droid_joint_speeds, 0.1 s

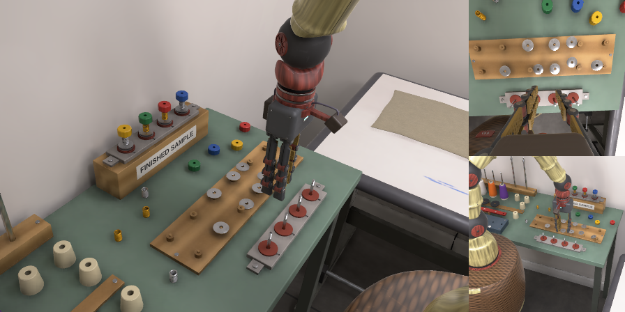R joints 33 6 37 108 -1 29 -34, 405 -248 87, -1 -1 -100, 3 -100 1, 40. Torso joints 250. Camera 147 349 623, 42 -68 -60, -82 -57 7

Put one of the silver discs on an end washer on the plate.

[-0.51, 0.00, 0.02, 0.03, 0.00, -0.06, 0.51, 0.70, 0.016]
